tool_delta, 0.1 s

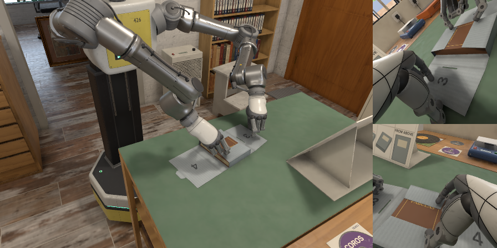R 120 593 689, 35 88 31, 63 2 -77, 39, tips 13 13 128, 16 88 129, 7 47 80, -11 43 71. L 267 623 811, 0 99 -14, 1 14 99, 27, tips 15 -20 122, 17 -80 124, 7 -47 80, -11 -43 71. Base. Camera 630, 1 58 81, 100 -2 0

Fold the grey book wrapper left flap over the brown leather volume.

R499499502500500500503t499497501i501500500m500500500r500500500 L503496488500500500499t500499500i500500499m500500500r500500501 B500500500
